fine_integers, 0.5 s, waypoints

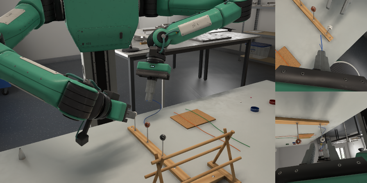R 603 -44 97, -54 66 -53, -77 -64 0, 34. L 508 66 92, 35 -33 -88, -65 -76 2, 0. Camera 1224 -208 414, -89 29 -36, 32 95 -3
60339,-4423,9659,-22027,10348,12205,3395,50841,6595,9217,26941,-9943,6816,0

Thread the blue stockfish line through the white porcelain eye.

59495,-3329,7095,-22025,10352,12217,3395,52015,4964,7476,26189,-10981,7108,0
